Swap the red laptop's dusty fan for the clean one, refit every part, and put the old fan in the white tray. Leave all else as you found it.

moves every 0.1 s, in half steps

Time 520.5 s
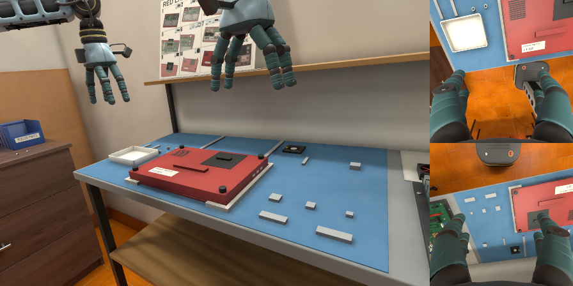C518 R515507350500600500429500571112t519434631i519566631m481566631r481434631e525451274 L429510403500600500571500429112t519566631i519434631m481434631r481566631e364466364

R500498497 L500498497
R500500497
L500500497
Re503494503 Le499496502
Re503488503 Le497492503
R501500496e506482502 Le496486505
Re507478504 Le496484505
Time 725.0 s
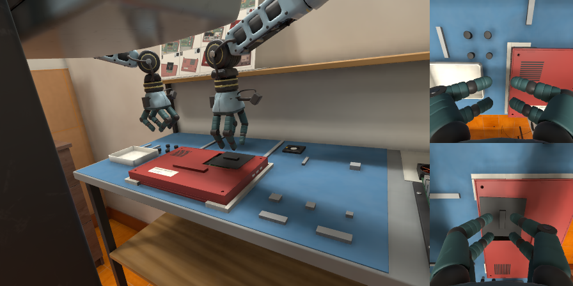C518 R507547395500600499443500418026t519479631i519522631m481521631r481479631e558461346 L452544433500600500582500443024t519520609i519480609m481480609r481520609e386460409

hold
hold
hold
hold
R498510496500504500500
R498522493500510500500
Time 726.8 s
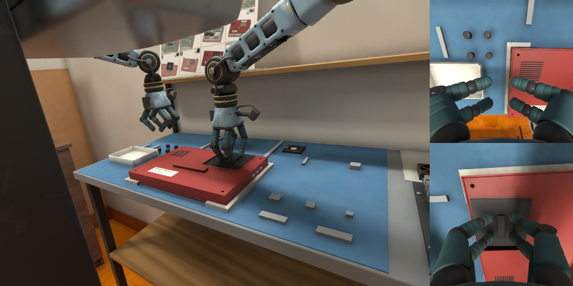C518 R506556395500600500440500420025t519480631i519521631m481521631r481480631e555467347 L453544433500600500582500443024t519520609i519480609m481480609r481520609e386460409

Rt500505500r500505500
Rt500505500i500495500m500495500r500505500
Rt500505500i500495500m500495500r500504500
Rt500505500i500495500m500495500r500505500
Rt500505500i500495500m500495500r500505500
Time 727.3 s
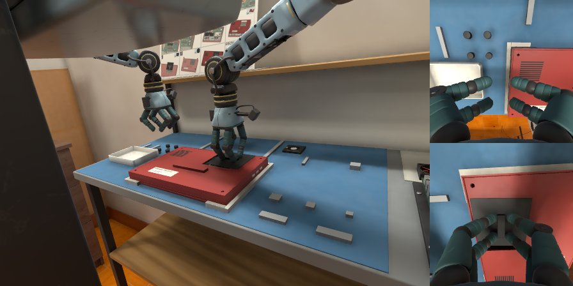C518 R506556395500600500440500420013t519486631i519516631m481514631r481486631e555467347 L453544433500600500582500443024t519520609i519480609m481480609r481520609e386460409

Rt500501500i500495500m500495500r500499500
Ri500495500m500499500r500499500
Rt500505498i500495498m500495498r500506498
Rt500510496i500489495m500489495r500515494
Rt500515494i500483492m500482492r500522491
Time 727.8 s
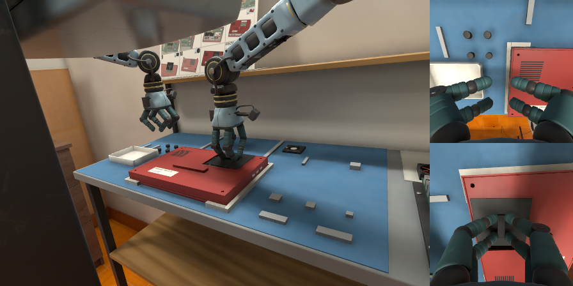C518 R506556395500600500440500420008t519488631i519512631m481512631r481488631e555467347 L453544433500600500582500443024t519520609i519480609m481480609r481520609e386460409

Ri500482491m500482491r500521490
Rt500511495i500484493m500484492r500518492
Rt500508497i500488495m500487495r500513495
Rt500504499i500494498m500493498r500507498
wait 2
R501502496
R501500496
R501498496
R501496496r500509496
R501494496
R501490496t500505498
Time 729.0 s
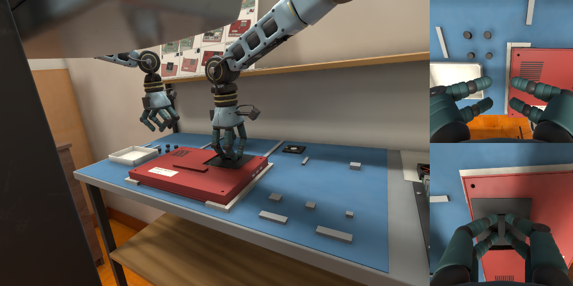C518 R506555395500600500440500420008t519488631i519513631m481513631r481489631e556466347 L453544433500600500582500443024t519520609i519480609m481480609r481520609e386460409

Ri500493497m500492497r500508497
R500494497t500504498i500494497
Rt500503499i500495498m500495498r500505499
Rt500504499i500495498m500494497r500506498
Rt500500502i500501503m500499502r500500502
Rt500501502i500501503r500500502
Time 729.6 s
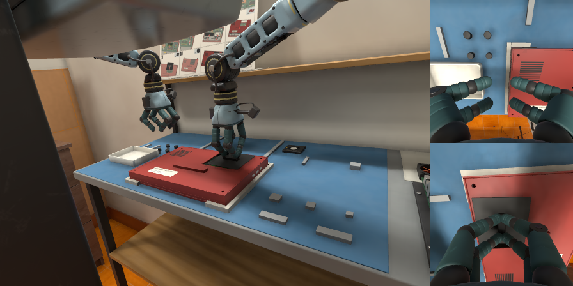C518 R506554395500600500440500420000t519493630i519507629m481508630r481494629e556466347 L453544433500600500582500443024t519520609i519480609m481480609r481520609e386460409

Rt500502501i500499502m500498501r500501502
R500496497t500489500i500510500m500509500r500488501
R500482497i500510500m500510499r500485500
R501472498r500485500
Rr500494500
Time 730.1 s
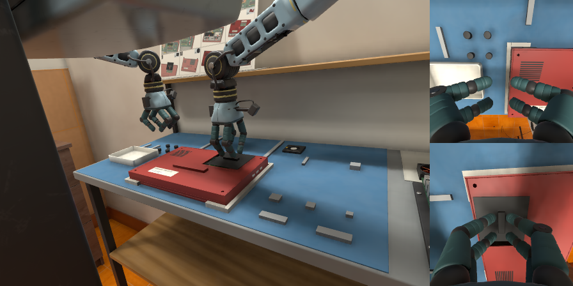C518 R506553395500600500440500420015t519484631i519515631m481515631r481484631e556464347 L453544433500600500582500443024t519520609i519480609m481480609r481520609e386460409

R501486496m500502500r500499500
Rr500502500
hold
hold
hold
Rt500496501i500504501m500504501r500496501
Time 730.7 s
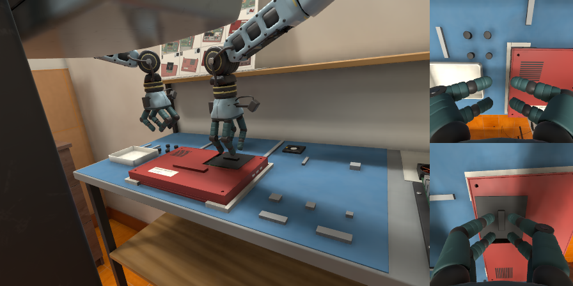C518 R506550395500600500440500420020t519482631i519518631m481518631r481482631e557464347 L453544433500600500582500443024t519520609i519480609m481480609r481520609e386460409

Rt500483504i500517504m500517504r500483504
Rt500466503i500534503m500534503r500466503
Rt500462499i500541499m500541499r500459499
Rt500469496i500533496m500533496r500467496
Ri500520496m500520496
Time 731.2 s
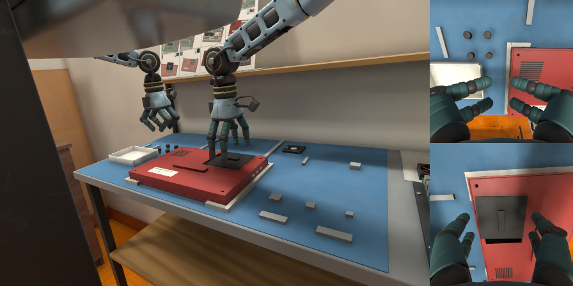C518 R506550395500600500440500420106t519438632i519560633m481560632r481440632e557464347 L453544433500600500582500443024t519520609i519480609m481480609r481520609e386460409

Rm500509498
hold
Rt500502500i500499499m500498500r500502500
Rt500513500i500489500m500488500r500512500
R501502498i500488500m500488500r500512500
Rt500511500i500489500m500489500r500511500
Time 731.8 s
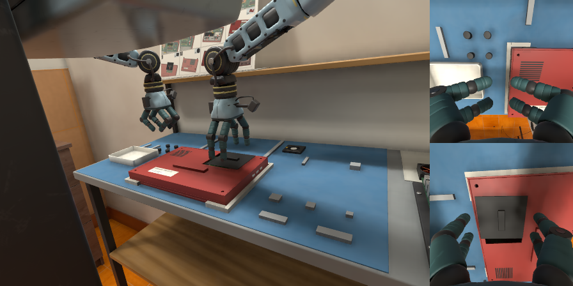C518 R506550395500600500440500420101t519442631i519560632m481559632r481442631e557464347 L453544433500600500582500443024t519520609i519480609m481480609r481520609e386460409

R500502497t500511500i500489500m500489500r500511500
R500502497t500512495i500489499m500489498r500511496
R500504497t500511490i500489494m500489494r500511492
R500504497t500517482i500488487m500487486r500515484
R500504497t500514485i500484483m500484483r500515484
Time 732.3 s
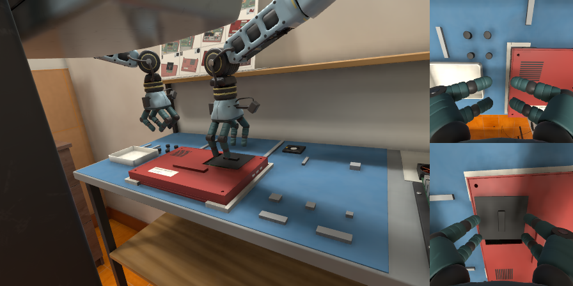C518 R506551395500600500440500420060t519464621i519541626m481540626r481461624e557464347 L453544433500600500582500443024t519520609i519480609m481480609r481520609e386460409

R500504497t500511489i500487485m500487485r500512487
R500506497t500508494i500490489m500491490r500509491
R500506497t500507497i500492493m500492494r500508495
R501506496t500502498i500492496m500492496r500507497
R501506496t500503499i500497498m500498498r500502498
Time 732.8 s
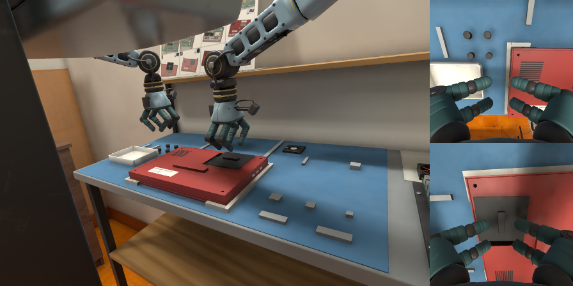C518 R506553395500600500440500420029t519478609i519524610m481523610r481477610e556465347 L453544433500600500582500443024t519520609i519480609m481480609r481520609e386460409

R500506497i500496499m500497499r500503499
R500506497t500502499i500497498m500497498r500503498
R500506497t500501500i500499500m500499500r500501500
R500506497i500499500m500499500r500501500
R500506497t500500501r500500501
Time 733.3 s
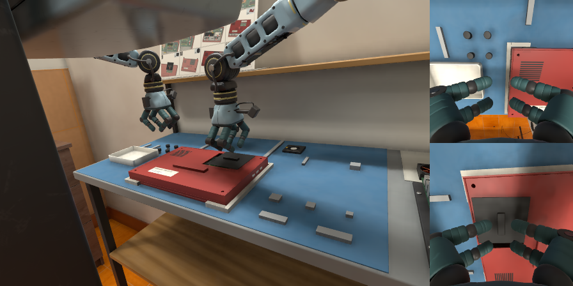C518 R506554395500600500440500420024t519480608i519521609m481521609r481480609e556466347 L453544433500600500582500443024t519520609i519480609m481480609r481520609e386460409

R500506497
R500506497
R500506497
hold
hold
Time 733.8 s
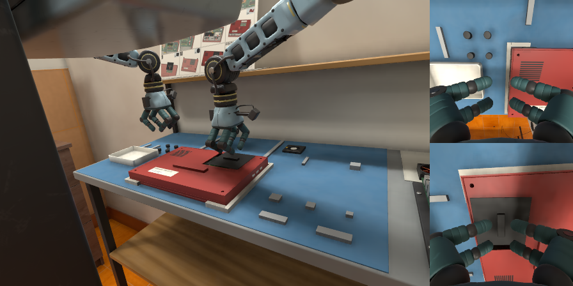C518 R506556395500600500440500420024t519480609i519520609m481520609r481480609e555467347 L453544433500600500582500443024t519520609i519480609m481480609r481520609e386460409

hold
R503512497
R503526497
R503532497
R501528498
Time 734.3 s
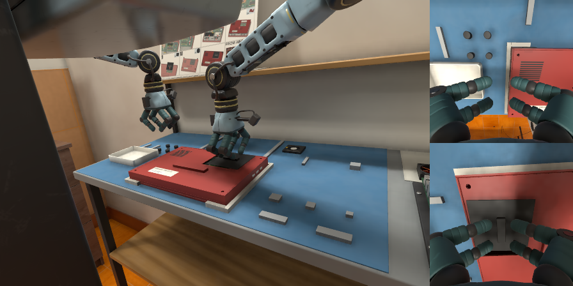C518 R506559395500600500440500420024t519480609i519520609m481520609r481480609e554469347 L453544433500600500582500443024t519520609i519480609m481480609r481520609e386460409

R500516497
hold
hold
hold
Rt500505500i500495500m500495500r500505500
hold
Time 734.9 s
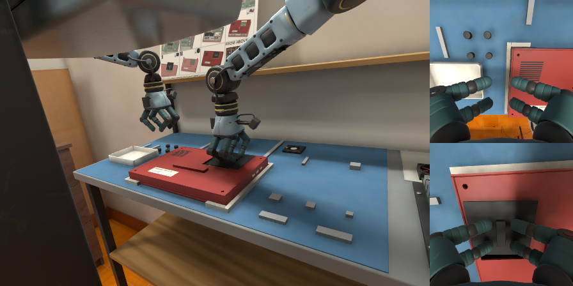C518 R506561395500600500440500420022t519481609i519519609m481519609r481481609e554470347 L453544433500600500582500443024t519520609i519480609m481480609r481520609e386460409

Rt500505500r500505500
Rt500505500i500495500m500495500r500505500
Rt500505500i500495500m500495500r500505500
Rt500505500r500505500
Rt500501500i500499500m500500501r500501500
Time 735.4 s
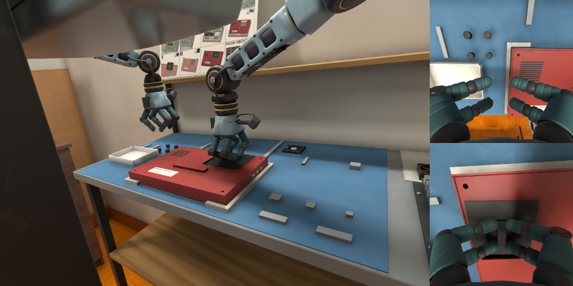C518 R506561395500600500440500420009t519488610i519513610m481513610r481488610e554470347 L453544433500600500582500443024t519520609i519480609m481480609r481520609e386460409

Rt500503497i500496497m500496497r500504497
hold
hold
Rt500502499r500503498
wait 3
R503498497
hold
R501498498t500502499i500498500m500498500
Rt500502499i500497499r500502499
R500496497t500502499i500496499m500497499r500503499
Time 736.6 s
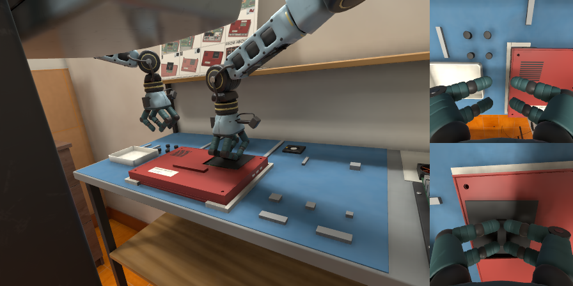C518 R506560395500600500440500420004t519490608i519511608m481511608r481490608e554469347 L453544433500600500582500443024t519520609i519480609m481480609r481520609e386460409

Rt500503499i500495498m500496498r500505498
Rt500504498i500495497m500495497r500505497
R501496498t500504497i500494496m500494496r500506496
Ri500493495
R500492497t500505496m500493495r500507495
R501490496i500492494
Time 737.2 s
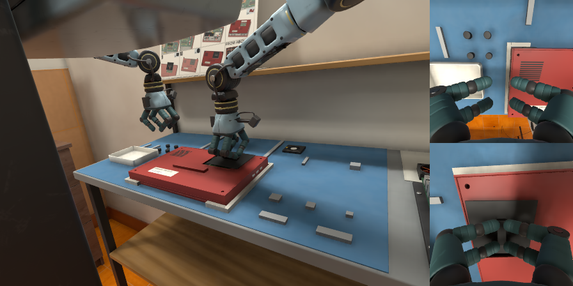C518 R506560395500600500440500420004t519490608i519511608m481511608r481490608e554469347 L453544433500600500582500443024t519520609i519480609m481480609r481520609e386460409

Rm500492494r500508494
Rt500506496i500491494m500491494
Rt500506495i500490493m500491493r500509493
hold
Rt500507495i500489492m500490492r500510492
hold
R505494497t500508494i500488490m500488491r500511491
R515486491
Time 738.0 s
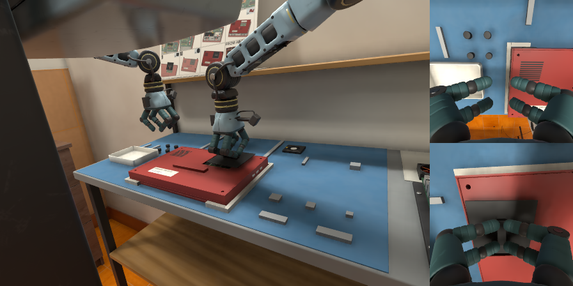C518 R506559395500600500440500420004t519490608i519511608m481511608r481490608e555468347 L453544433500600500582500443024t519520609i519480609m481480609r481520609e386460409

R534480481500498500500t500508493i500487489m500487490r500512490
R559482468
R581486458500498500500t500509493i500486488m500486489r500513489
R596492452500498500500
R600496450500496500500t500510492i500485487m500485487r500514488
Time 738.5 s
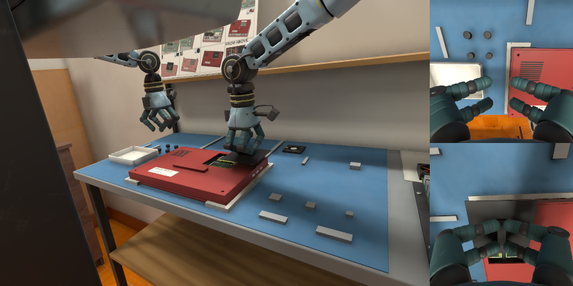C518 R518556389500600501441501419004t519490608i519511608m481511608r481490608e566464341 L453544433500600500582500443024t519520609i519480609m481480609r481520609e386460409

R603500450
R601504448i500484486m500484486r500515487
R599510449497498500500e555484442
R584522457t500511491i500483485m500484485r500516486
R557542471
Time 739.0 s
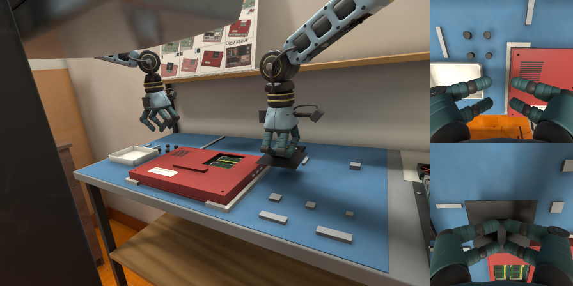C518 R538557379500600501443500418004t519490608i519511608m481511608r481490608e579461329 L453544433500600500582500443024t519520609i519480609m481480609r481520609e386460408

R530554483t500512490i500482484m500483484r500517485
R512556492
R504544495t500512489i500482482m500482482r500518483
R501528496
R500514497t500513489i500481481m500481481r500518482
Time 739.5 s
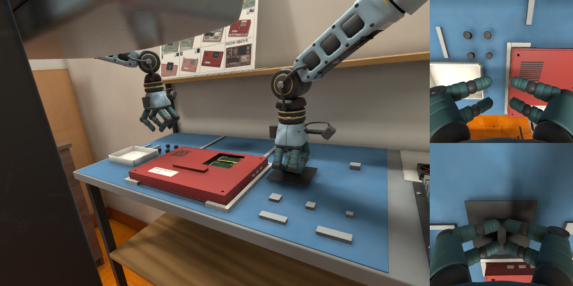C518 R542567378500600500443499418004t519490608i519511608m481511608r481490608e578466328 L453544433500600500582500443024t519520609i519480609m481480609r481520609e386460408

R500506497
Rt500513488i500480480m500480480r500519481
hold
R501500498t500514487i500479478m500480478r500520479
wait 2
Rt500515486i500479477m500479477r500521478
Rt500512490i500482483m500483483r500517484
Rt500504497i500493495m500493495r500507495
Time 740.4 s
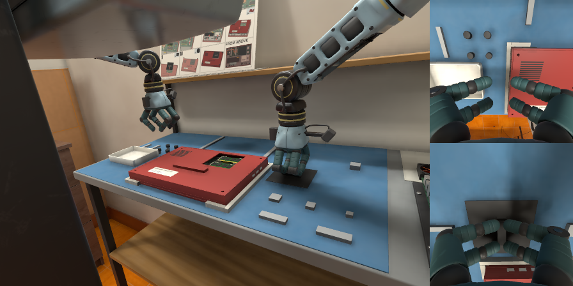C518 R542568378500600500443500418004t519490608i519511608m481511608r481490608e578467328 L453544433500600500582500443024t519520609i519480609m481480609r481520609e386460408

Rt500499500i500501500m500501500r500499500
Rt500496500i500503500m500503500r500497500
Rt500494500i500506500m500506500r500494500
Rt500487501i500513501m500512501r500487501
Ri500510501
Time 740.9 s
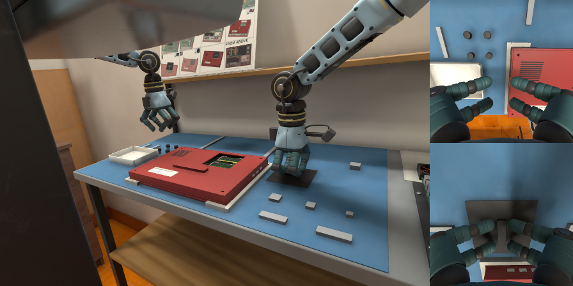C518 R542568378500600500443500418022t519481609i519519609m481518609r481482609e578467328 L453544433500600500582500443024t519520609i519480609m481480609r481520609e386460408

hold
Ri500503500
hold
Rm500501500
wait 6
R500498497
R500496497
R500492497
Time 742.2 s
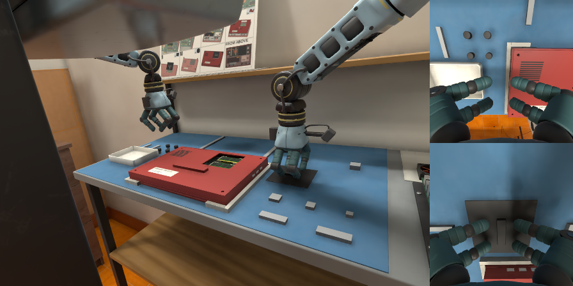C518 R542568378500600500443500418031t519476609i519523609m481524609r481477609e578467328 L453544433500600500582500443024t519520609i519480609m481480609r481520609e386460408

R501488498
R501482498
R500472497
R498448496
R490426497
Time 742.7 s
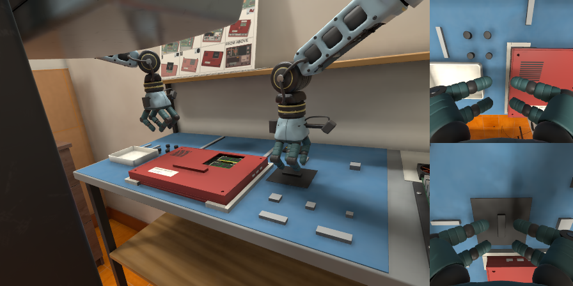C518 R542563378500600500443500418031t519476609i519523609m481524609r481477609e579464327 L453544433500600500582500443024t519520609i519480609m481480609r481520609e386460408

R455418505500498500500
R413424512e478464536
R374446519
R353466522
R342482523
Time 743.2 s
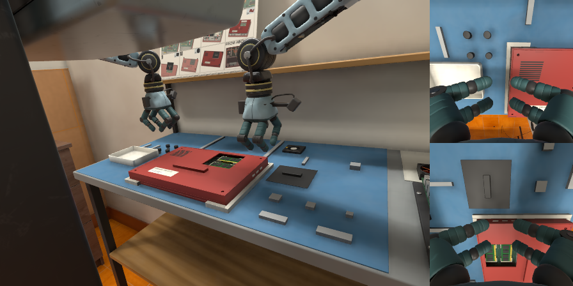C518 R521550381500600500443500418031t519476609i519523609m481524609r481477609e574459335 L453544433500600500582500443024t519520609i519480609m481480609r481520609e385460408

R339492524
R337500522
R339504521
R347510520
R362512517
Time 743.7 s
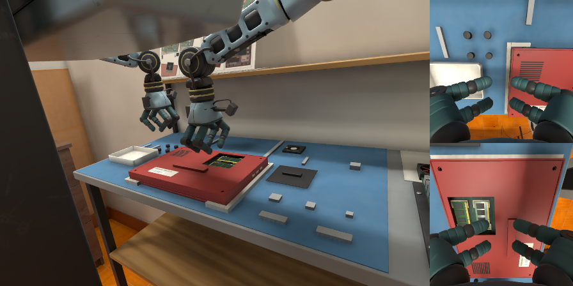C518 R489550386500600499443499418031t519476609i519523609m481524609r481477609e552465349 L453544433500600500582500443024t519520609i519480609m481480609r481520609e386460408

R402522513
R441530506
R475526503
hold
hold
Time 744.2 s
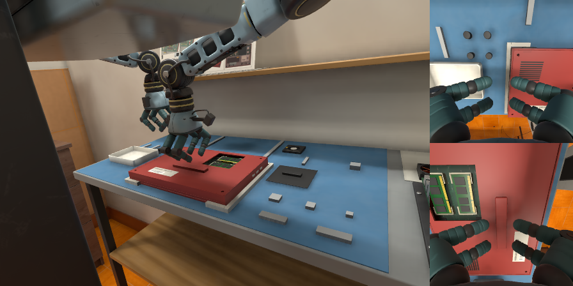C518 R479555388500600500443500418031t519476609i519523609m481524609r481477609e540469352 L453544433500600500582500443024t519520609i519480609m481480609r481520609e386460409

hold
hold
R500516497
R500532497
R500538497502502501500e490532490
R501532496e493534489
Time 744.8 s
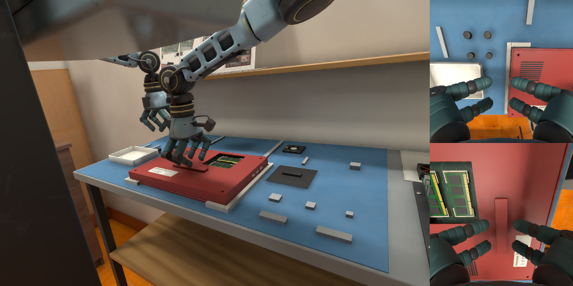C518 R479559388500600500443500418031t519476609i519523609m481524609r481477609e539472352 L453544433500600500582500443024t519520609i519480609m481480609r481520609e386460409

R503520497
R503510497501500498500
hold
hold
hold
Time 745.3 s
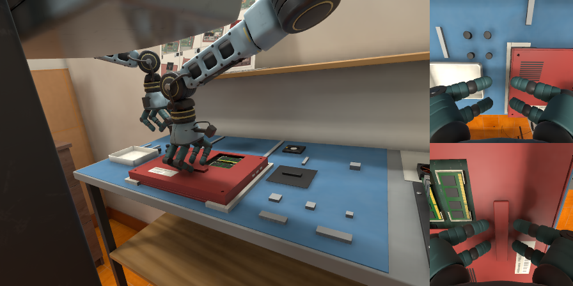C518 R479561388500600500443500418031t519476609i519523609m481524609r481477609e538475350 L453544433500600500582500443024t519520609i519480609m481480609r481520609e386460409

Rt500505500i500495500m500495500r500505500
hold
Rt500505500i500495500m500495500r500505500
Rt500505500i500495500m500495500r500505500
Rt500505500i500495500m500495500r500505500
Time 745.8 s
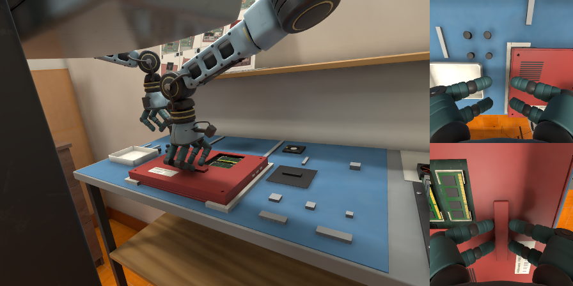C518 R479561388500600500443500418017t519483609i519517609m481517609r481483609e538475351 L453544433500600500582500443024t519520609i519480609m481480609r481520609e386460409

Rt500505500i500495500m500495500r500505500
Ri500495500m500495500r500505500
Rt500503497i500495497m500495497r500504497
hold
Rt500502498
Rt500502499r500503498
Rt500503499i500497498m500497498r500504498
Ri500496498m500496498r500505498
Rt500504499i500495498m500495498
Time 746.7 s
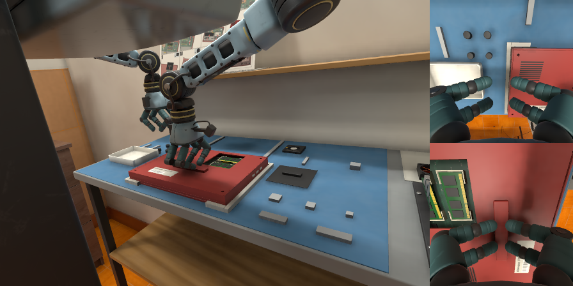C518 R479561388500600500443500418010t519487608i519513608m481513608r481487608e538475351 L453544433500600500582500443024t519520609i519480609m481480609r481520609e386460409

Rt500504498i500494497m500494497r500506497
hold
Rt500505497i500493496m500493496r500507496
hold
R500500497i500492495m500492495r500508495
hold
Rt500506496i500491494m500491494r500509494
Rt500507495i500490493m500490493r500510493
hold
Ri500489492m500489492r500511492
hold
Rt500508494i500488491m500488491r500512491
R500498497
Rt500509493i500487490m500487490r500513490
hold
Rt500510493i500486489m500486489r500514489
hold
Rt500510492i500485488m500485488r500515487
hold
Rt500511491i500484487m500484487r500516486
hold
Rt500512490i500483486m500483486r500517485
hold
Ri500482485m500482485r500518484
R500496497
R500492497t500513489i500481484m500481484r500519483
hold
R500490497t500514488i500480482m500480482r500520481
R500488497
R500486497t500515486i500480480m500480480r500521479
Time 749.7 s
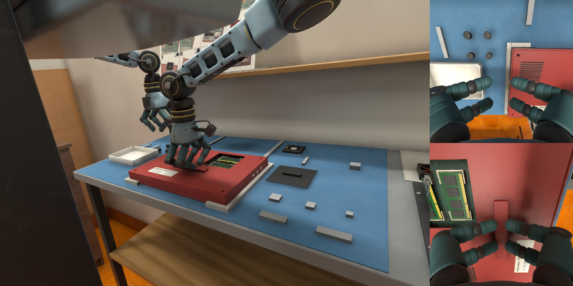C518 R479561388500600500443500418009t519487609i519513609m481513609r481487609e538475351 L453544433500600500582500443024t519520609i519480609m481480609r481520609e386460409

R501484498
Ri500479479m500479479r500521478
hold
Rt500516485i500478478m500478478r500522477
hold
hold
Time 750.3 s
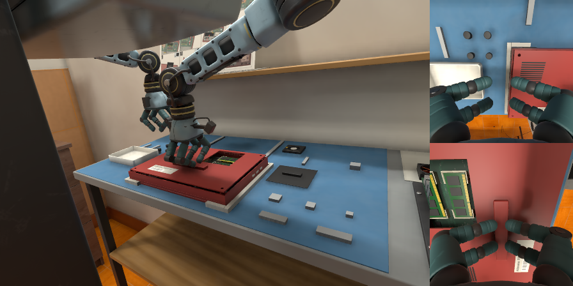C518 R479559388500600500443500418009t519487608i519513609m481513609r481487609e539474351 L453544433500600500582500443024t519520609i519480609m481480609r481520609e386460409

R505486491 Li500501500r500499500
R514474486 Lt500498499i500504498m500503498r500497498
R536472472 Lt500500501i500501500m500501500r500499500
R558478457
R581484439 Lt500500501r500501501
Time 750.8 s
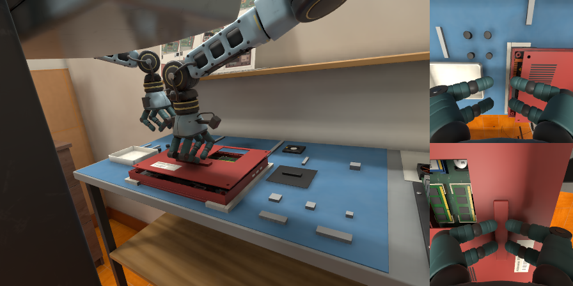C518 R483556385500600501443501418009t519487608i519513609m481513609r481487609e545471350 L452544433500600500582500443021t519519609i519482609m481481608r481518609e386460409

R596486426
R608486418
R611488415 L502496494
R612488413 L514492486
R613488412 L531488474
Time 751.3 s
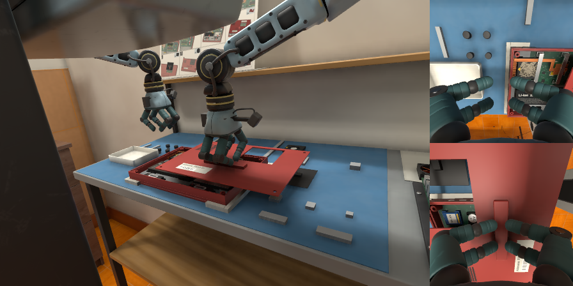C518 R502553371500600501443501418009t519487608i519513609m481513609r481487609e567465340 L453544433500600500582500443021t519519609i519481609m481481609r481519609e386460409

R613488412e595462412 L562488452
R613488412e585462405 L587494434
R615488413e580462392 L592508428
R612488413e572468380 L581528435
R605490418e566486363 L554550456
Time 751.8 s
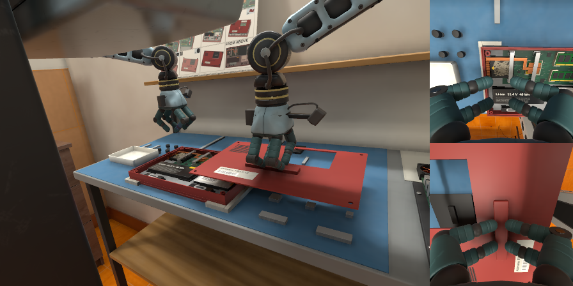C518 R528551352500600501443501418009t519487608i519513609m481513609r481487609e585458319 L468544421500600500582500443021t519519609i519481609m481481609r481519609e396464415

R596490423e552506351 L527568476
R580492434e537510363 L509570489
R564494447e522504391 L501562496
R541496466e510502431 L497540497
hold
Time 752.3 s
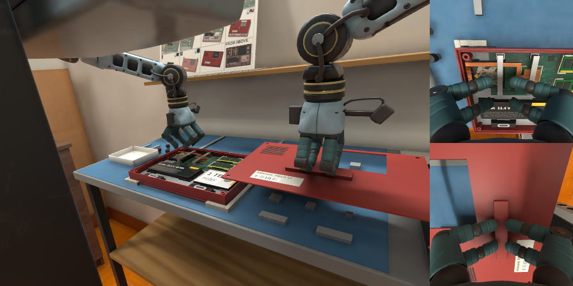C518 R543549340500600501443500418009t519487608i519513609m481513609r481487609e593458294 L472557418500600500582500443021t519519609i519481609m481481609r481519609e402470416

hold
R503498497500500500500 L498502499
hold
hold
hold
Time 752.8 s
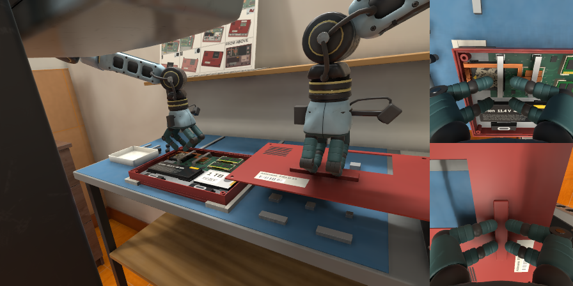C518 R544549339499600500443500418009t519487608i519513609m481513609r481487609e593459292 L472558418500600500582500443021t519519609i519481609m481481609r481519609e402470416

L497514500
L496528499
L496534499
L497530497
hold
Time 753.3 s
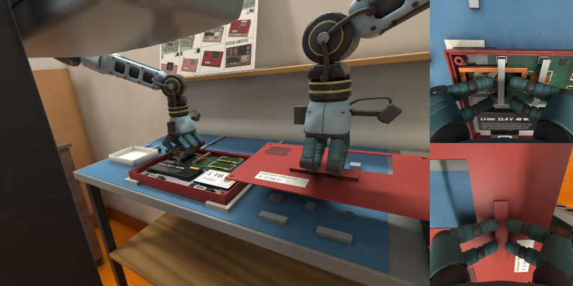C518 R544549340500600500443500418009t519487608i519513609m481513609r481487609e593459292 L471563419500600500582500443021t519519609i519481609m481481609r481519609e403472416

hold
L498502499
hold
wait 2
Lt500495500i500505500m500505500r500495500
hold
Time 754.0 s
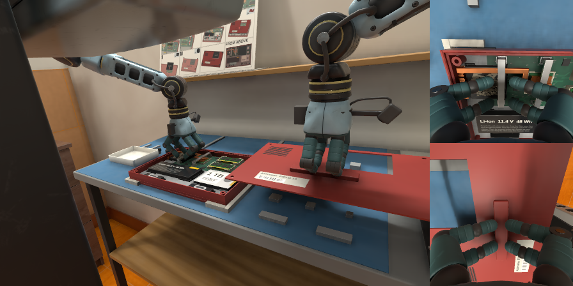C518 R544549340500600500443500418009t519487608i519513609m481513609r481487609e593459292 L471564419500600500582500443017t519516609i519483609m481483609r481517609e404472416

Lt500495500i500505500r500495500
Lt500495500i500505500m500505501r500495500
Lt500495500i500505500r500495500
Lt500495500i500505500m500505500r500495500
Lt500495500i500505500m500505500r500495500
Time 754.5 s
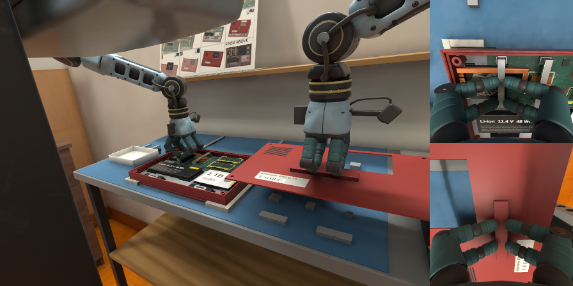C518 R544549340500600500443500418009t519487608i519513609m481513609r481487609e593459292 L471564419500600500582500443002t519509609i519490609m481489609r481510609e404472416

Lt500499500i500505500m500505500r500495500
Li500500499m500505500r500495500
Lt500497498i500503498m500502498r500498498
Lt500496497i500505496m500505496r500495496
Lt500495497i500506496m500506495r500494495
Li500507495
Lm500507495r500493495
Lt500494496i500508494m500507494r500493494
Lm500508494r500492494
Li500509493m500509493r500492493
hold
L498498499t500493495i500510492m500510492r500490492
L498496499
